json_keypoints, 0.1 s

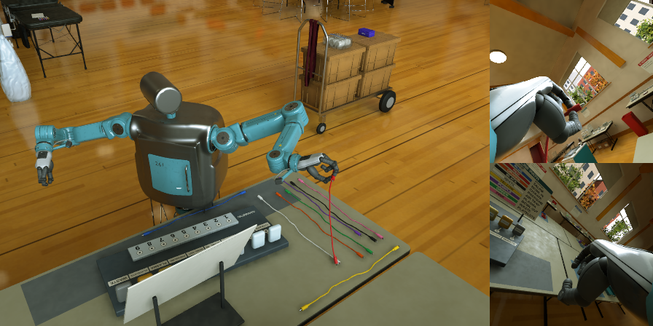R 473 -350 291, 33 16 -93, 84 39 37, 15, tips 17 26 106, 17 68 108, 6 43 74. L 320 717 449, 16 88 -45, -5 -45 -89, 1, tips 18 -35 106, 19 -56 107, 6 -45 63. Base. Camera 1539 774 1244, -81 -25 -53, -30 96 0
{"right": {"points": [433.0, -369.3, 402.1, 457.8, -356.7, 284.0, 487.4, -342.8, 297.0], "thumb": [17.1, 25.7, 106.3], "index": [17.3, 68.3, 107.7], "middle": [5.8, 43.5, 74.2]}, "left": {"points": [300.7, 611.8, 502.6, 319.4, 712.8, 439.7, 320.4, 722.0, 458.1], "thumb": [17.8, -34.7, 106.2], "index": [18.7, -55.9, 107.3], "middle": [6.4, -44.8, 62.5]}, "base": [0.0, 0.0, 0.000]}

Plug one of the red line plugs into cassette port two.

{"right": {"points": [433.2, -369.1, 402.2, 458.0, -356.6, 284.1, 487.6, -342.7, 297.1], "thumb": [17.1, 25.3, 106.3], "index": [17.2, 68.4, 107.7], "middle": [5.7, 43.5, 74.3]}, "left": {"points": [285.5, 591.2, 519.8, 303.9, 692.7, 457.7, 305.4, 701.7, 476.1], "thumb": [19.8, -48.0, 99.4], "index": [21.3, -43.2, 99.5], "middle": [6.4, -44.8, 62.4]}, "base": [0.1, 0.1, 0.000]}
